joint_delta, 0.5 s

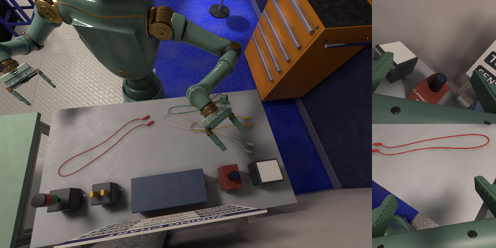R joints 11 49 14 131 -117 91 -54, 429 -245 172, 41 71 -57, 87 -50 0, 110. L joints 2 77 5 121 30 -97 -54, 497 590 234, 62 76 -20, 79 -58 20, 110. Torso joints 275. Base. Camera 731 427 840, -39 -3 -92, -17 98 4

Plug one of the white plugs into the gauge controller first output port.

R499499499499499499499500 L459427632488705356407500
